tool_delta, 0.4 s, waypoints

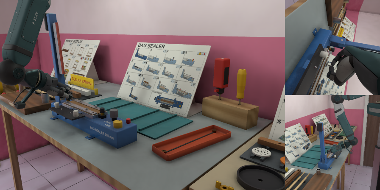R -251 241 864, 81 54 24, -27 -3 96, 0, tips 17 36 106, 19 55 108, 7 44 68. Base. Camera 1138, 0 26 96, 100 1 0

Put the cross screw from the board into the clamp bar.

R506503500498496498500t500502499i500499499m500500500 B500500500
